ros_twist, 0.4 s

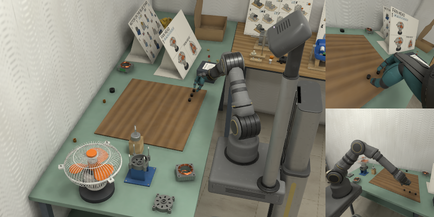R 343 -453 106, 37 23 -90, 51 -86 -1, 16, tips 13 19 104, 13 59 105, 5 36 63. Base. Camera 58 1351 1297, 20 -78 -59, -97 -25 -1

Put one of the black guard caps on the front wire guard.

twist: {linear: {x: -0.007, y: -0.013, z: -0.081}, angular: {x: -0.01, y: 0.01, z: -0.01}}
gripper: {position: 0.016}
thumb: {thumb_x: 0.000, thumb_y: 0.000, thumb_z: 0.000}
index: {index_x: 0.000, index_y: 0.000, index_z: 0.000}
middle: {middle_x: 0.000, middle_y: 0.000, middle_z: 0.000}
cmd_vel: {linear: {x: 0.000, y: 0.000}, angular: {z: 0.000}}
